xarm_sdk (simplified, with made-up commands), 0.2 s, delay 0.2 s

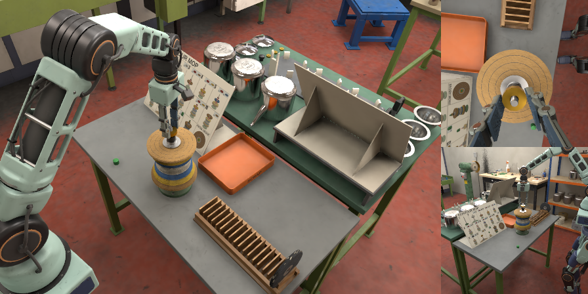R 548 92 282, 0 0 -100, -98 -20 0, 39. Base. Camera -34 -514 1046, 57 40 -71, 61 -79 4
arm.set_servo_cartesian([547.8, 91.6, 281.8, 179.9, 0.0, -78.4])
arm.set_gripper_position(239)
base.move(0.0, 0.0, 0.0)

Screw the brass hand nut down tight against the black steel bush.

arm.set_servo_cartesian([548.0, 90.4, 280.7, 180.3, -0.2, -127.1])
arm.set_gripper_position(183)
base.move(0.1, 0.0, 0.0)
